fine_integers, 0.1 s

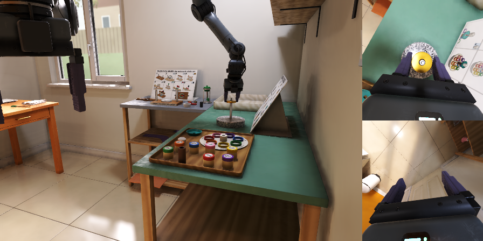R 443 -400 307, 0 0 -100, 0 100 0, 94. L 19 592 147, -37 34 -87, 68 73 0, 53. Base. Camera 834 -465 374, -74 62 -26, 65 76 -2
44256,-39960,30651,0,31413,-9,9400,1854,59213,14708,-9659,-24597,-2549,5292,0,0,0

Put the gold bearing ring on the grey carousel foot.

44227,-39940,30669,1,31416,0,9400,1823,59117,11208,-9665,-24601,-2567,4300,-4,-2,1
